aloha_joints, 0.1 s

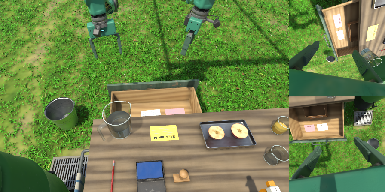R joints 9 -39 82 79 121 152 -73, 408 -284 457, 16 5 -99, 5 -100 -4, 104. L joints -15 -13 89 42 71 -150 134, 471 72 480, 3 -17 -99, 80 -58 12, 104. Torso joints 441. Base. Camera 1089 -246 955, -61 12 -78, 20 98 -1
[-0.258, -0.229, 1.547, 0.733, 1.245, -2.611, 2.341, 1.00, 0.160, -0.676, 1.439, 1.383, 2.112, 2.654, -1.274, 1.00, 0.441, 0.000, 0.000, 0.000]

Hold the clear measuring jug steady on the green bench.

[-0.257, -0.233, 1.551, 0.734, 1.246, -2.614, 2.343, 1.00, 0.159, -0.680, 1.437, 1.387, 2.114, 2.655, -1.272, 1.00, 0.441, 0.037, -0.028, 0.028]
